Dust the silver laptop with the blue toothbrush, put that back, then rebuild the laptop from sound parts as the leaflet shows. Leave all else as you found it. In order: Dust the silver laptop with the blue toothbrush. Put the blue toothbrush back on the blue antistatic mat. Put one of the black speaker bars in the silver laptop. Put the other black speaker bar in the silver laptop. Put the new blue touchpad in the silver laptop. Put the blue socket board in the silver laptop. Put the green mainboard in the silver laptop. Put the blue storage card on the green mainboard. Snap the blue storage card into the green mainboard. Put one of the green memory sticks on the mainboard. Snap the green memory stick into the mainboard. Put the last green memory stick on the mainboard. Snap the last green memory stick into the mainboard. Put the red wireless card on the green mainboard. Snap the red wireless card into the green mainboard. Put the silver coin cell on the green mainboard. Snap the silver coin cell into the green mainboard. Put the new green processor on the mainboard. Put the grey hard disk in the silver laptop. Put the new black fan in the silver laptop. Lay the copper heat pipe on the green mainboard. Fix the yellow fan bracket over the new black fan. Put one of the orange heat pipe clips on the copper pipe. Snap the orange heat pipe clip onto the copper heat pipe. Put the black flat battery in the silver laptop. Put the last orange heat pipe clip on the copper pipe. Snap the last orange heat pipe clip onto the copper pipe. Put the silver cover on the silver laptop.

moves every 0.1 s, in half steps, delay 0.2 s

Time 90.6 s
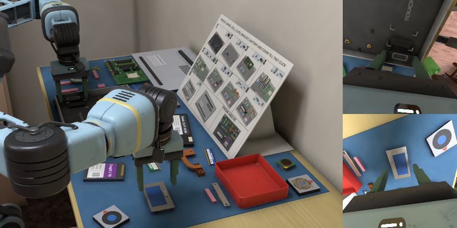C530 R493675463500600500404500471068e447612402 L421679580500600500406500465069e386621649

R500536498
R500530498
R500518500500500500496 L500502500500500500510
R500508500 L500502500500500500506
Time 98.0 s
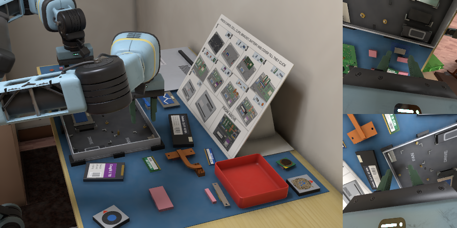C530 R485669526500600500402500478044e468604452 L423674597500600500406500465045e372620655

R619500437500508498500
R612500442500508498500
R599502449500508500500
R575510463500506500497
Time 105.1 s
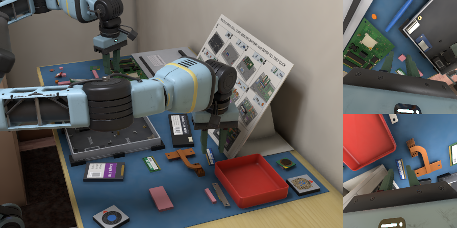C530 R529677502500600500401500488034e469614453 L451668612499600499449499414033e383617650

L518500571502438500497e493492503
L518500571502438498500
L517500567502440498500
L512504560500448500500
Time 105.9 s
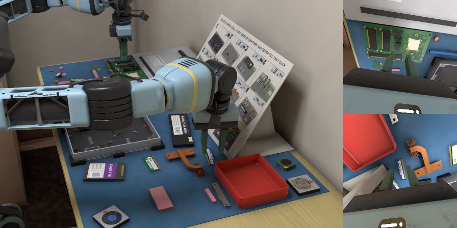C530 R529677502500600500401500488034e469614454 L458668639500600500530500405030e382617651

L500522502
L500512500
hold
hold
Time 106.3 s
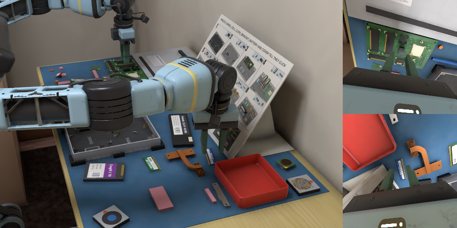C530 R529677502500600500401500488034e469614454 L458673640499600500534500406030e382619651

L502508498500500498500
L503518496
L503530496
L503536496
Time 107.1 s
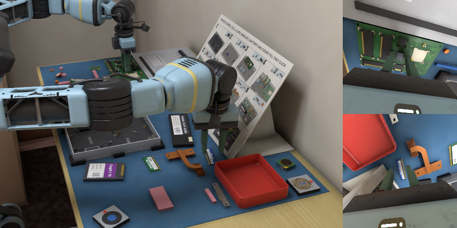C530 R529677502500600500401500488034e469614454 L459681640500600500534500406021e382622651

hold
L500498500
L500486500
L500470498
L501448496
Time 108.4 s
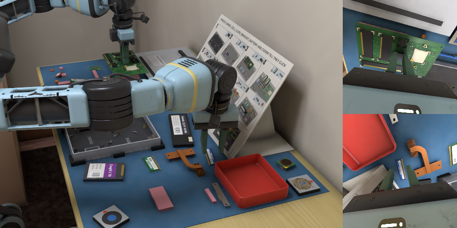C530 R529677502500600500401500488034e469614454 L460667622500600501534500406015e387616648

L507500360e559490451
L507500358e563492442
L506500362e563496435
L506498375e557496434
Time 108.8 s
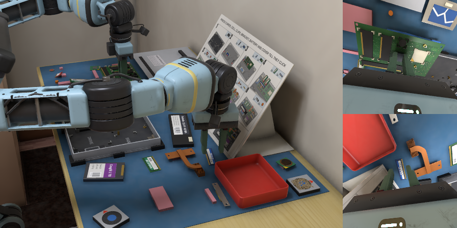C530 R529677502500600500401500488034e469614453 L461667592500600501534501406015e399614639

L504502393e550496435
L504510421
L502518451
L502524480
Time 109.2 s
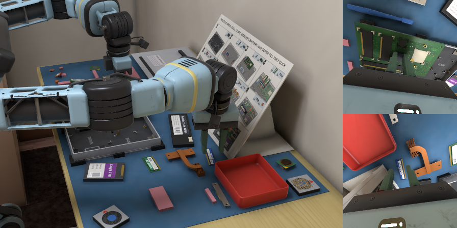C530 R529677501500600500401500488034e469614454 L461668563500600501534501406015e414614622

L501528496
L500520500
hold
hold
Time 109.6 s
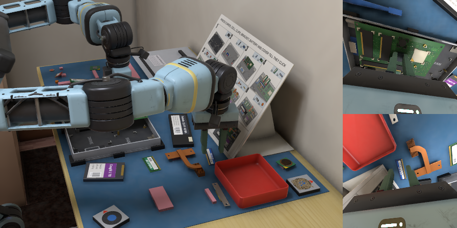C530 R529677502500600500401500488034e469614453 L462673559500600500534501406015e415616620

L498506500
L496516497
L496524497500500498500
L498526498
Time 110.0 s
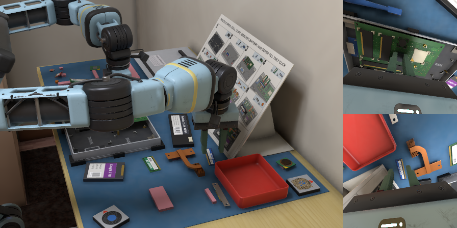C530 R529677502500600500401500488034e469614453 L462674558500600500534500406015e415617620

L500520500
L500512500
hold
L500502500
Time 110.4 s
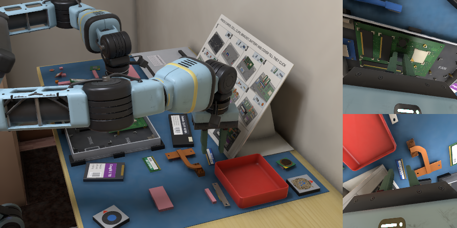C530 R529677502500600500401500488034e469614453 L461679558501600501534500406015e415620620

hold
hold
R500508498 L500500500500500500506
R501518496498500498500
R501530494
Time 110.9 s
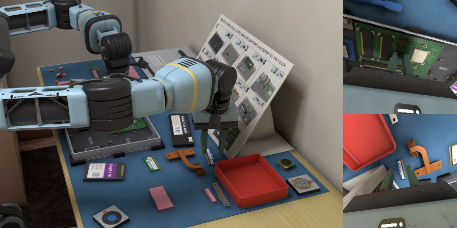C530 R529677501500600500401500488034e469614453 L461679558500600500534500406015e415620620

R499536496
R500530498
R500520500500500500496 L500502500500500500510
L500502500500500500505
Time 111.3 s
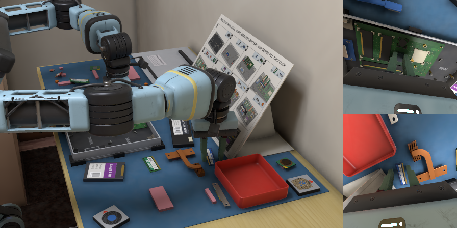C530 R529684500501600500401501488034e469617453 L461679558500600500534500406015e415620620

R500504500500500500496
hold
R502504500500500498496
L502500500
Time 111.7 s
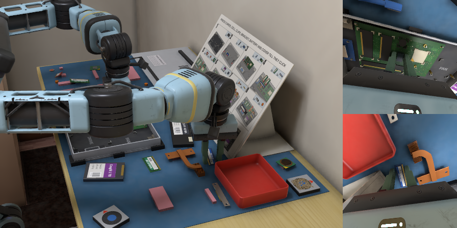C530 R528685501501600500401500488026e469618453 L461680558500600500534500406020e415620620

R500504500500500500496
hold
R500502500 L500498500
R502490498 L500488500
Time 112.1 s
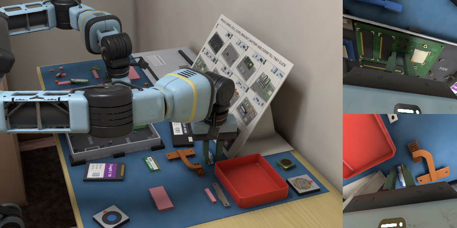C530 R528684501501600500401501488021e469618453 L461680558500600500534500406020e415620620

R502474498500500500496 L500474502
R500448500 L497456504
R495432503 L494446509500500500503
R485436511 L483458525
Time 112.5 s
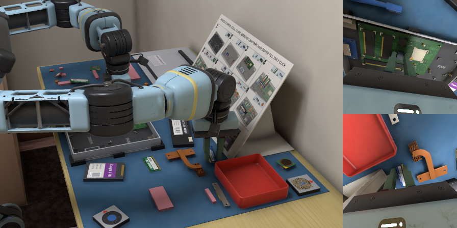C530 R529679500501600500401501488021e469615452 L461674558500600500534500406020e415617620

R471456522500498500500 L470476545499502504504
R446478542500496500500 L453490570499504506500
R427492558500494500500 L439496587499504506504
R408500571500492500500e499484506 L428500599498504508500
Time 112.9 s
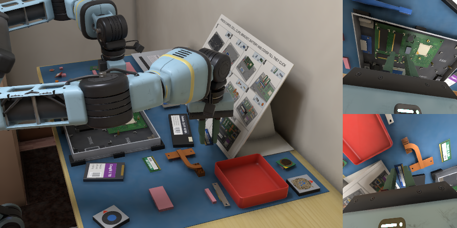C530 R522669506501600500401501487021e468609451 L455668568498600500532501405026e408614629

R398500579500492502500e497480516 L424500607498504510504
R393500580500492502500 L426500607498504508500e403502574
R391500581500490502500 L426500607498504508504e396500566
R393498582500490500500 L424498607498506510500e397500554
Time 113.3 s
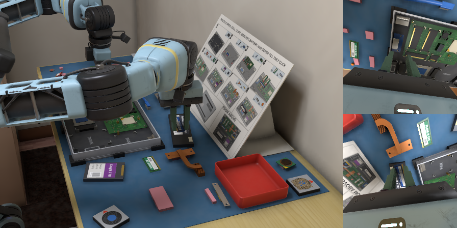C530 R502669522501600500402501481021e468606454 L440668590493600499530501404034e390616646

R393500584502492500500 L427498603500506510500
R393502584502492502500 L436500591500504508500
R393502582500492502500 L450502573501502506503
R393500582500490502500 L465514550499502504500
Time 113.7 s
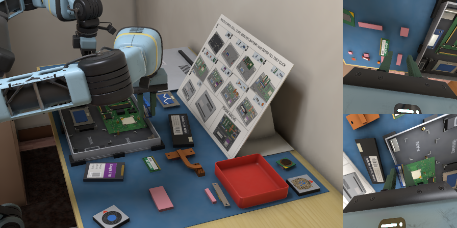C530 R482669538501600500403501475021e468603462 L426668610488599498526502404038e373616655

R395500580500490502500 L480528528
R408500571502492502500 L491534512
R422502559502494500500 L499528504
R444510541 L500516500
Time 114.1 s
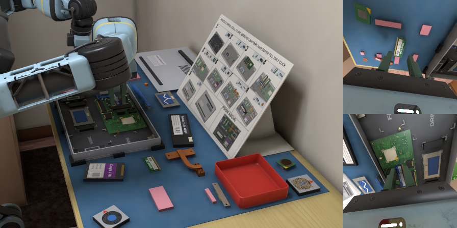C530 R457669557500600500405500468021e464603482 L420672619486599498525502403041e360619659

R466520526500498500500 L500506500
R485528511
R495528505e499508506
R500518500
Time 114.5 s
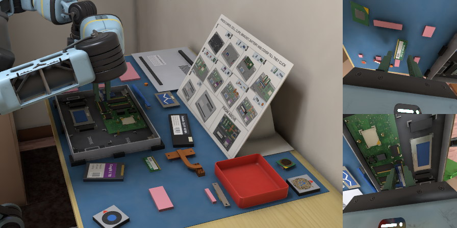C530 R449673564500600500406500466021e462605490 L420674619486599498525502403041e360620659

hold
hold
hold
R502512500
R504522501500502498500
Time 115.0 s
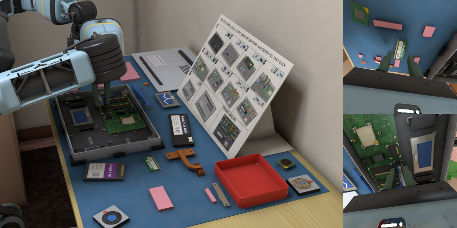C530 R449675564500600500406500466021e462605490 L420674619486599498525502403041e360620659

R502522498
R500516498
R500508500
hold
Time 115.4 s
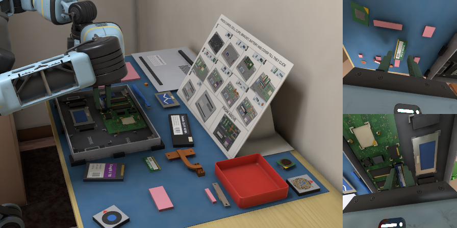C530 R449679564501600500406501467021e462607490 L420674619486599498525502403041e360620659

hold
hold
R500500500500500500510
R500500500500500500505
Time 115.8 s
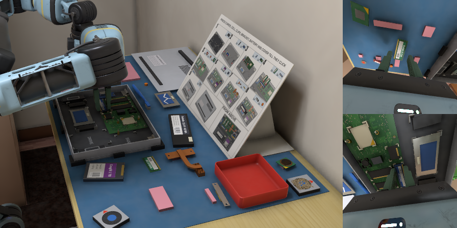C530 R449680564501600500406501467021e462607490 L420674619486599498525502403041e360620659

hold
R500494500
R500488502
R496486511
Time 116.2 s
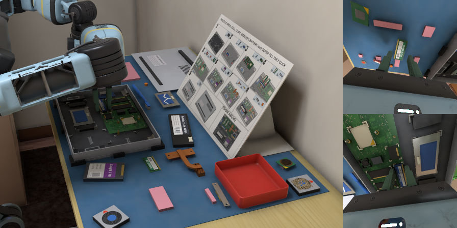C530 R449679564501600500406501467026e462607490 L420674619486599498525502403041e360620659

R492492519
R491496523
R494498519
R496498511
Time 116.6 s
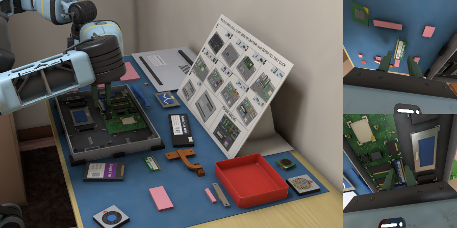C530 R448677567501600500406501467026e460607493 L420674619486599498525502403041e360620659

R499500504
hold
R500500500500500500474
R500500500
hold
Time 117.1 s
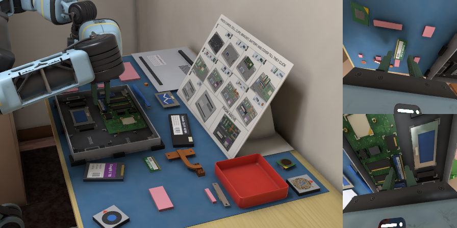C530 R448677569501600500406501467026e460607495 L420674619486599498525502403041e360620659

hold
R500502500
R500508500
R500516500
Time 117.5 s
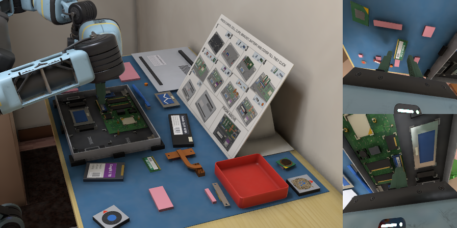C530 R448677569501600500406501467000e460607495 L420674619486599498525502403041e360620659

R500520500
R500520500
R500526500
R500528500
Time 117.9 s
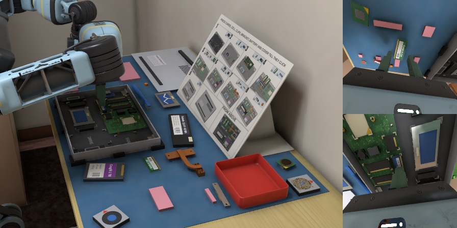C530 R448679569501600500406501467000e460608495 L420674619486599498525502403041e360620659

R500528500
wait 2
L504508503498500502500
R500526502 L504518503495500503500
R500516502 L502532502495500503500
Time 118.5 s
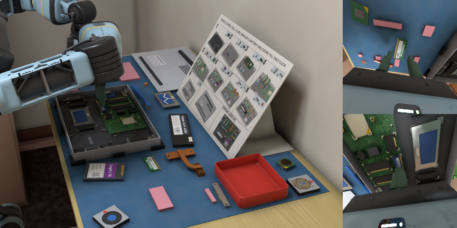C530 R448679569502600500405502467000e460608495 L420675619486599498525501403041e360620659

R500502500 L500538500495500503500
R500488500 L500532500
R500478500 L498520500500500500496
R500480500
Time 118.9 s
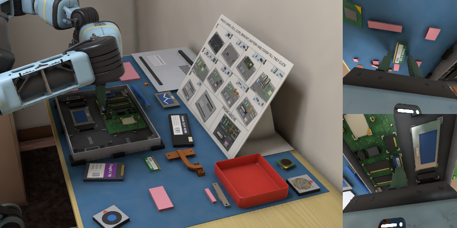C530 R448678569501600500406501467000e460608495 L420682619483598495525499403041e360623659

L498502500500500500496
hold
L500500500500500500496
L500500500
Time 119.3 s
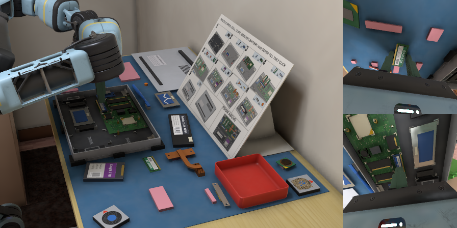C530 R448676569501600500406501467000e460607495 L419683619484599495525499403033e360623659

L500500500500500500496
hold
R500498500 L500498500
R500488500 L500488500
R500476498500500500510 L500474500
R504468489500500500507 L500450500e500476500
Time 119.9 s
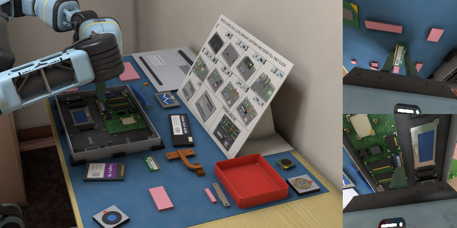C530 R448676569501600500406501467000e460606495 L419682619484598495525499403029e360623659

R513470476500500500509e507480475 L502434498
R528480455500498500500e517480450 L511436488500498498500
R541494431500498500507e525490430 L521454476
R556502408500498502500e530496406 L542478458503498496500
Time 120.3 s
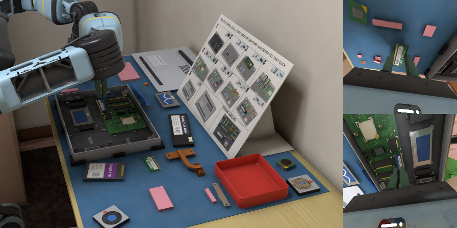C530 R449669565501600500406501467008e461602489 L420671619484599495525499403029e361618658

R567502394500498502507 L560494439504496493500
R570498388500498500500 L576502420504494491500
R567500385500498500507 L584504409504494491500
R567500385e502502384 L589504406504494489500
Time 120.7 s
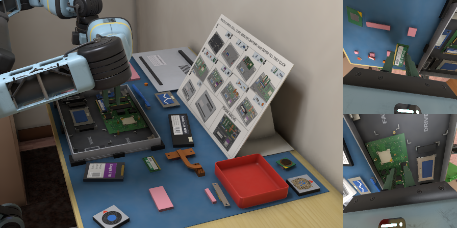C530 R462669545500600501406501466022e467602466 L430667608488599496528500404029e376616654

R569502384498498500507e494504391 L587504406503494486500e596492440
R568500388e487508395 L577504416502494488500e582490440
R566500389498498500504e482510400 L566504430502496490500
R557500402e480508418 L547512453502498492500
